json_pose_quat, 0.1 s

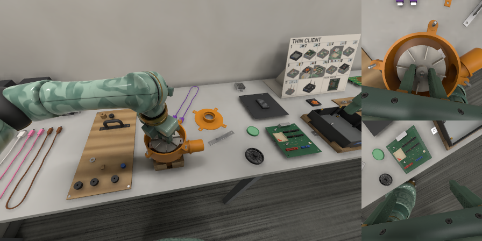R 419 -491 1058, -1 0 -100, -17 -99 0, 110. L 440 52 917, 14 -10 -99, -59 -80 0, 27. Base. Head 0 48. Camera 180 0 1289, 67 0 -74, 0 -100 0
{"right": {"position": [0.419, -0.491, 1.058], "rotation": [0.000, 0.996, -0.086, -0.003], "gripper": 0.110}, "left": {"position": [0.440, 0.052, 0.917], "rotation": [0.026, 0.946, -0.312, 0.080], "gripper": 0.027}, "base": [0.000, 0.000, 0.000], "head": [-0.001, 0.836]}

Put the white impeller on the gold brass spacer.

{"right": {"position": [0.419, -0.491, 1.057]}, "left": {"position": [0.440, 0.053, 0.928], "rotation": [0.026, 0.946, -0.312, 0.079]}}
